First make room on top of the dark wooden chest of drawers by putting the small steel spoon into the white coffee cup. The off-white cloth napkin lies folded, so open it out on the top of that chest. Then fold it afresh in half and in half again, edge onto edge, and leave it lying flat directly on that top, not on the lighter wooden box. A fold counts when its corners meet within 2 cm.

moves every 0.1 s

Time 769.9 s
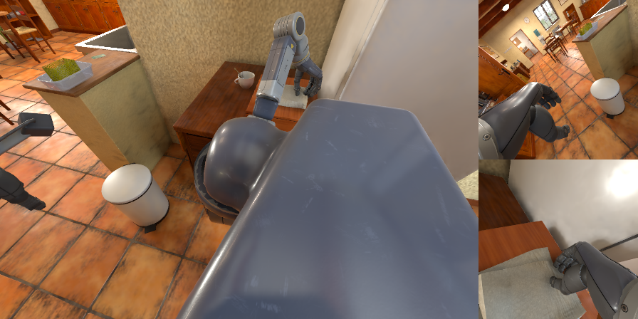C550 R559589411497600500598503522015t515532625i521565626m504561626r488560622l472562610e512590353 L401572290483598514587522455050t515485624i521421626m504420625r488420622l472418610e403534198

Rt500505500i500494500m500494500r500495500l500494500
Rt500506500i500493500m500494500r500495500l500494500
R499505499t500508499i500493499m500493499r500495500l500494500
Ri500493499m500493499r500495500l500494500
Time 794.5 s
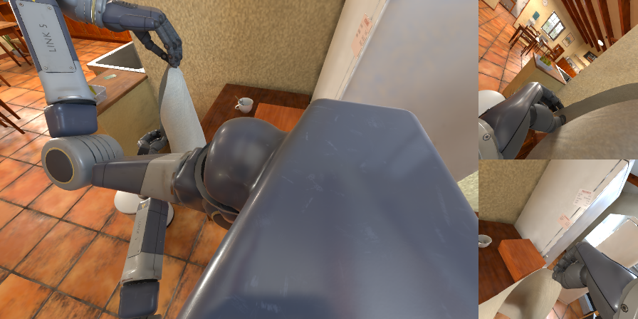C550 R458544367535593511589463527000t514542624i517556626m504553626r488548622l473550609e428563303 L432605369530510595596499470007t515464625i521441625m504443625r488443622l472443610e454609236

Lt500495500i500504500m500505500r500506500
Lt500495500i500504500m500505500
Lt500494500i500505500m500505500r500506500l500504500
Lt500493500i500505500m500506500l500505500
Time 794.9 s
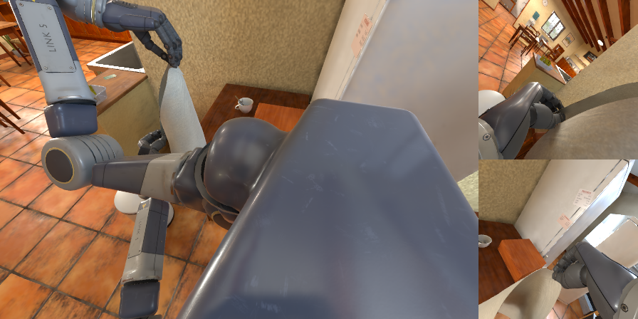C550 R458544368535593511589463527000t514542624i517556626m504553626r488548622l473550609e428563303 L433605369530511595596499470000t515460626i521444626m504447626r488449622l472447610e454610236

Lt500494499i500507499m500507499
Lt500497498i500508498
Lt500495498m501505498
Lt501477493i499510496m501508496
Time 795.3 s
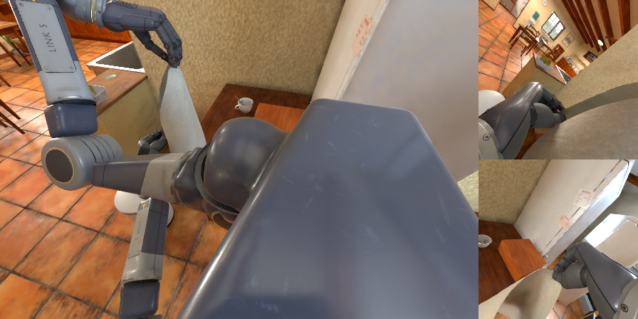C550 R458544367535593511589463527000t514542624i517556626m504553626r488548622l473550609e428563303 L433605369529511595596499470000t515463626i522447626m503450627r488453622l472451610e454610236

Lt503463486i498515493m501510494
Lt505455478i497520490m501513492
hold
Lt505458479
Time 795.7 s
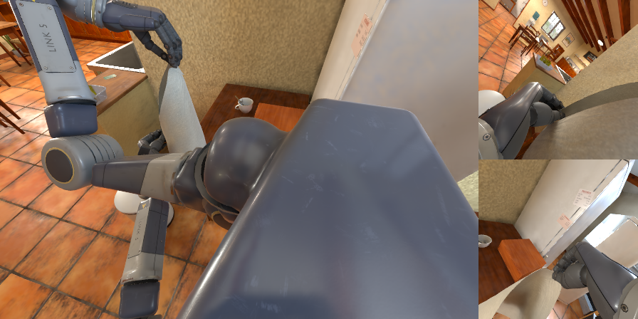C550 R458544367535593511589463527000t514542624i517556626m504553626r488548622l473550609e428563303 L433605369530511595596499470000t516458626i523446626m508449627r488453622l472452610e454610236

hold
Li496521490
hold
hold
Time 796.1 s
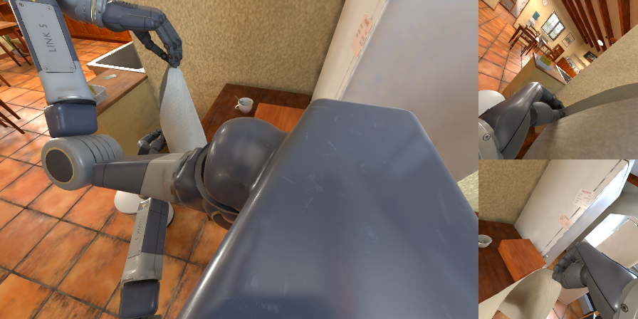C550 R458544367535593511589463527000t514542624i517556626m504553626r488548622l473550609e428563303 L433605369530510595596499470000t516458626i522446626m509449627r488453622l472452610e454610236

Li497522490
hold
hold
hold
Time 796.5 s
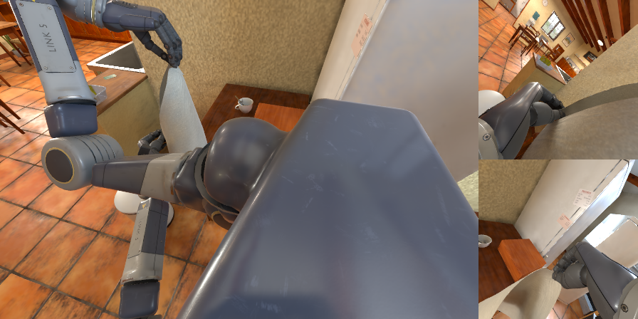C550 R458544367535593511589463527000t514542624i517556626m504553626r488548622l473550609e428563303 L433605369530510595596499470000t516458626i522446626m509449627r488453622l472452610e454610236

hold
hold
hold
hold
